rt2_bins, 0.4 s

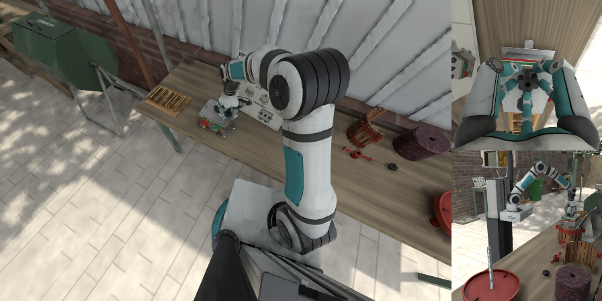R 524 348 126, 0 0 -100, -49 87 0, 46, tips 0 -27 145, 28 -8 146, 18 26 147, -19 27 147, -27 -8 146. Base. Camera 1 207 778, 41 13 -90, 29 -96 0

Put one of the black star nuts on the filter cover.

0 131 120 129 128 128 128 127 128 115 129 138 124 128 134 136 128 119 139 127 117 124 128 128 128 128
